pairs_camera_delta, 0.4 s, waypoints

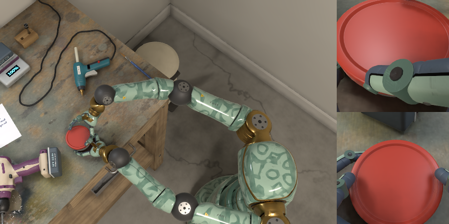R -295 79 1367, -55 77 33, -73 -63 26, 67, tips 0 -38 96, 0 40 96. L -287 102 1396, -78 -25 58, 52 -76 38, 66, tips 0 40 97, 0 -37 97. Camera 1328, 4 -42 -91

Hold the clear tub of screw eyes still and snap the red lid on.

R: position x=+2 y=-16 z=-6 rotation rx=+0.0 ry=+0.2 rz=+0.0 grip=-15 thumb thumb_x=+0 thumb_y=+8 thumb_z=+0 index index_x=+0 index_y=-8 index_z=+1 | L: position x=+1 y=+1 z=+0 grip=+12 thumb thumb_x=+0 thumb_y=+7 thumb_z=+0 index index_x=+0 index_y=-8 index_z=+0
